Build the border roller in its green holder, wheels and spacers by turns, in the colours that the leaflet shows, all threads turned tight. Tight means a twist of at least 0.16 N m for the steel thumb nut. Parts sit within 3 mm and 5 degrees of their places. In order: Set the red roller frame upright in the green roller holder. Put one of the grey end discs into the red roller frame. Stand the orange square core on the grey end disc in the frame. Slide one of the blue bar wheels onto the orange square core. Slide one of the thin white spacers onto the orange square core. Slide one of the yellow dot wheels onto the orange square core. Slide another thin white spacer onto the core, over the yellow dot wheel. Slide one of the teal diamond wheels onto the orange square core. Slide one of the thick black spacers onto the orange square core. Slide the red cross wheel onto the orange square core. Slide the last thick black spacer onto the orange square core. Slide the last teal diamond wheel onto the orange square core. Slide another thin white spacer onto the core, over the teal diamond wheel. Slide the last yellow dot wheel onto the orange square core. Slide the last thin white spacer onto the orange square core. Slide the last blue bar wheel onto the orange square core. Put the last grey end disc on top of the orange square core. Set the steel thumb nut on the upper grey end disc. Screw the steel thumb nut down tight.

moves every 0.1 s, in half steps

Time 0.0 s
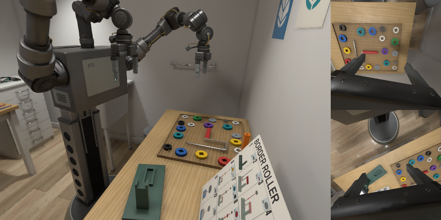C523 R460545444500600500549500587110e422464392 L552558511500600500549500587110e514482560

hold
B500500495
B500500481
R498500499 L500500497 B500500462
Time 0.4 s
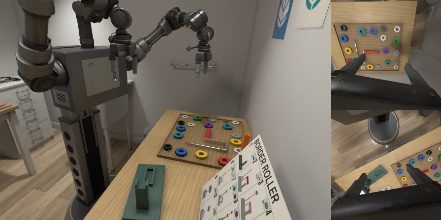C523 R459545443500600500552500585110e420464391 L553558507500600500552500585110e515482558

B500500445
L498498490 B500500436
R497500495 B500500433
B500500438
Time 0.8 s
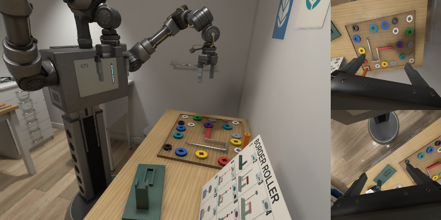C523 R449545431500600500566500575110e403464388 L553558477500600500566500575110e525482536

B500500448
B500500464
L502500504
R503500503 L502500507
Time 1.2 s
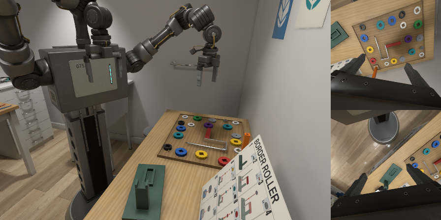C523 R443545427500600500573500569110e391464388 L551558464500600500572500569110e529482522

hold
hold
hold
hold
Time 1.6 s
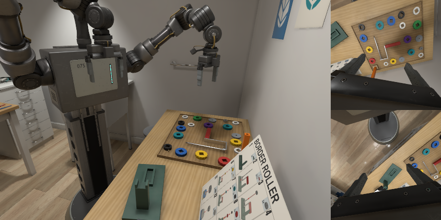C523 R444545428500600500572500569110e392464388 L552558465500600500572500569110e529482523

hold
hold
hold
R502500501500508500500 L502508501500508500500
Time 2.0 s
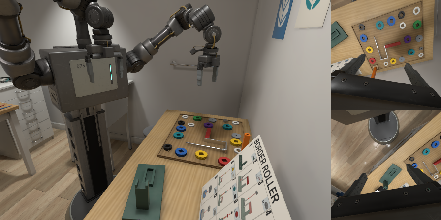C523 R444545428500600500572500569110e392464388 L552558465500600500572500569110e529482523

R504502498500518500500 L503516497500518500500
R507504498500530500500 L504526495500530500500
R511506499500538500500 L507532495500538500500
R512506502500542500500 L507536498500542500500
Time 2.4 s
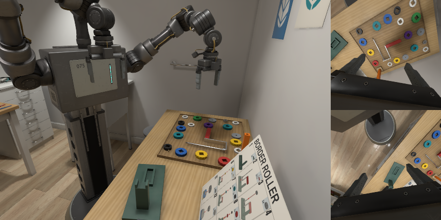C523 R445546427500600500585500553110e394465388 L553563464500600500585500553110e530484522

R512504502500544500500 L507536498500542500500
R510504500500544500500 L507536498500542500500
R510504498500544500500 L508536496500542500500
R510506498500542500500 L507536495500542500500
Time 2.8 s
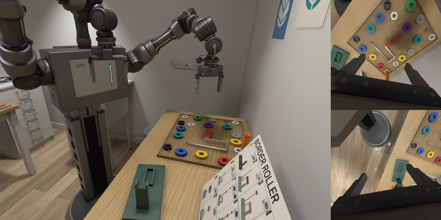C523 R447546427500600500597500526110e396466388 L554570464500600500596500527110e532487521

R511506499500542500500 L507538495500542500500e517524496
R510506500500542500500 L507536495500542500500
R510504500500544500500 L508536496500542500500
R510504500500544500500 L508536496498542499500
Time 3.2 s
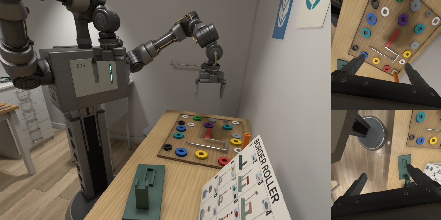C523 R450547427500600500600500498110e399467387 L556577463500600501600500499110e535491520

R510504500500542500500 L505536497500542500500e517532498
R510506500500542500500 L505536497500542500500
R511506499500542500500 L507536495500542500500
R511506499500542500500e509502502 L508536496500542500500e515528497
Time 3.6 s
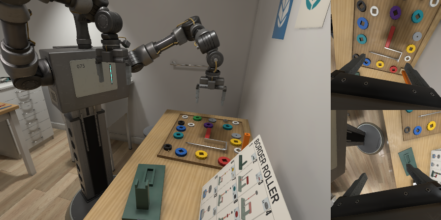C523 R452548427499600500595501470110e401469387 L557584462500600500596500472110e538496519

R511506499500542500500 L507536495500542500500e518532497
R510504500498544499500 L505536497500542500500e514528496
R510504500498544499500 L507536495500542500500
R510504500500542500500 L507536495500542500500e512528495
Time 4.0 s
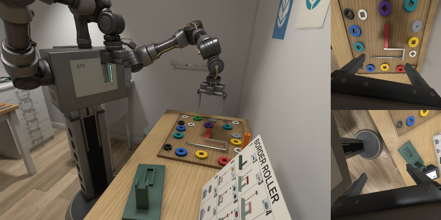C523 R454549427500600500583500444110e403470388 L558591461500600501584501446110e540502518

R510504498500542500500 L507536495500542500496e514532496
R510506498500542500500 L508536496498542499500e513528497
R511506499500544500496 L508538496498542499490
R510504500500542500500 L507536498500542500500e509526495
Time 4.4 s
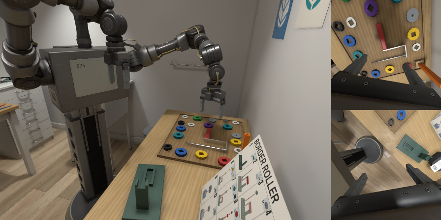C523 R456550427500600500563500423106e406471388 L560598461500600500566500425100e543507516

R510504500500542500493 L505536497500542500493e511532493
R510506500500542500500 L507536495500542500500
R511506499500544500494 L507536495500542500491
R511506499500544500500e507504501 L508536496500542500500
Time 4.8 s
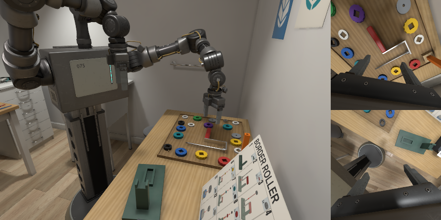C523 R458552427500600500539500408096e408473388 L561605460500600500542500409084e544512515

R510504498500542500494e500492510 L505536497500542500489e509530495
R508504499500542500500e498492512 L507536495500542500500e510536498
R510504500498542499491 L505536497500540500488e511542499
R512506502498544499500 L508536496500542500500
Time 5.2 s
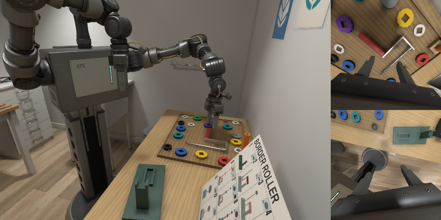C523 R460552427500600500512500401081e409472389 L562612459500600501516501401061e546518513

R511506499500542500491 L508536496498542499488
R511506499500542500500 L508538494498542499500
R510504498501542498490 L507538495500542500489e506536492
R510504500500544500500 L509538495500540500500e505532491
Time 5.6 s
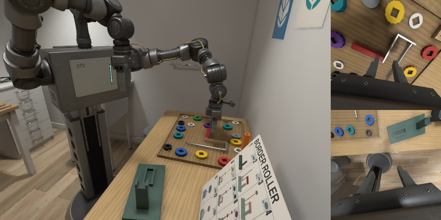C523 R462553427500600500483500401062e411474389 L564619458500600501487501401037e547523511

R508504499500544500491 L511540496500538500495e505534488
R510506500500542500500e505498509 L515542491500530500500e503530484
R510504500500540500494e498490512 L516540490500522500500e503538484
R508504499500536500500e500494513 L516534490500512500500
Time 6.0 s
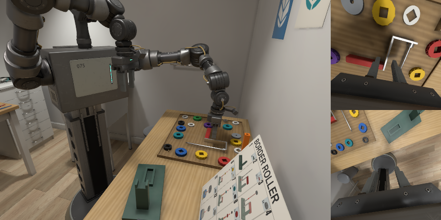C523 R464554427500600500460500409047e412474390 L566626457500600501470500405032e548530508

R507502501500530500500 L514524493
R506504499500522500500
R503502500500514500500 L503504497498500499500
hold
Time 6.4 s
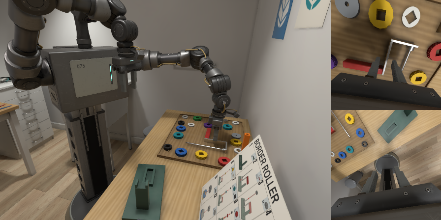C523 R465555427500600500445500417047e413475391 L568630456500600500468500405032e548533507

R500500500500502500497
R500500500
hold
hold
hold
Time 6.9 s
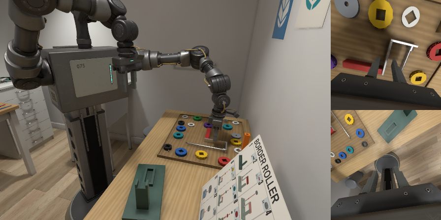C523 R465555427500600500444500417044e413475391 L568630456500600500468500405032e548533507

hold
L501512498
L501526498
L501534498
L501530498
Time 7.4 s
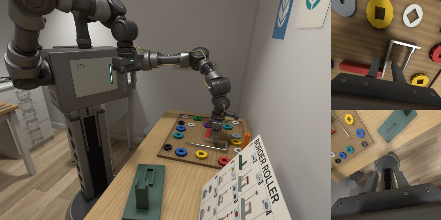C523 R465555427500600500445500417044e413475391 L568633456500600500468500405032e548535506

L501522498
L498514499
L497506500
hold
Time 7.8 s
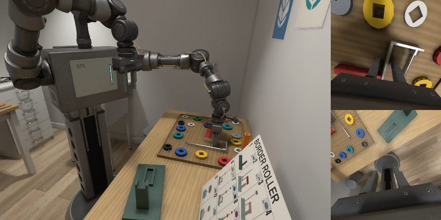C523 R465555427500600500445500417044e413475391 L568637455500600500468500405032e548537505

hold
L500500500
L500500500500500500468
hold
hold
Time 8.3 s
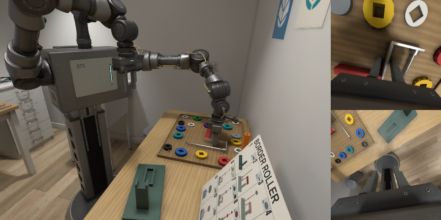C523 R465555427500600500445500417044e413475391 L568637455500600500468500405020e548537505

hold
hold
hold
L500488500
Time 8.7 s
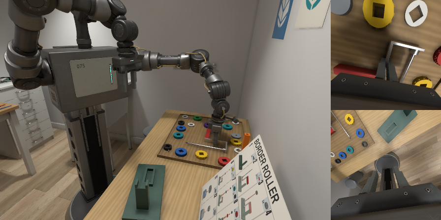C523 R465555427500600500445500417044e413475391 L568637455500600500468500405005e548537505

L500468500
L490442497499498504500
L470426489497492513500
L450428482492486522500
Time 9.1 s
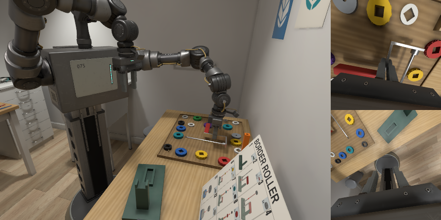C523 R465555427500600500445500417044e413475391 L565626454495600498471497404005e548533507

L435450478492482529500
L427470476491480534500
L425480475489480535500
L425480472489478535500e505510525
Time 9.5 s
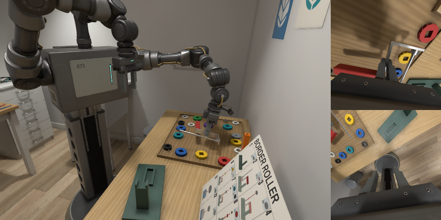C523 R465555427500600500445500417044e413475391 L552620449476596489486486402005e548532511

L423478473488478537500
L422478472489478535500
L423478473489478535500
L425478472488478534500
